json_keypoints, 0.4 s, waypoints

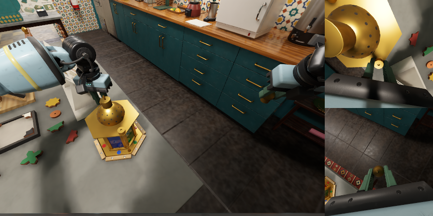R 481 -327 283, 46 -7 -88, -17 -99 -1, 29. L 565 244 171, 0 0 -100, 14 99 0, 24. Base. Head 0 47. Camera 172 0 557, 68 0 -73, 0 -100 0
{"right": {"points": [425.2, -317.9, 389.3, 484.9, -302.8, 283.5, 476.6, -351.0, 283.3]}, "left": {"points": [564.4, 243.4, 291.3, 567.8, 265.2, 171.4, 561.6, 222.1, 171.2]}, "base": [0.0, 0.0, 0.000], "head": [-0.001, 0.822]}

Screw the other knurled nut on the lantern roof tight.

{"right": {"points": [425.2, -318.2, 389.6, 482.5, -317.3, 283.7, 479.1, -337.0, 283.6]}, "left": {"points": [565.4, 241.2, 291.3, 570.6, 271.4, 171.4, 560.8, 211.8, 171.2]}, "base": [0.0, -0.1, 0.000]}
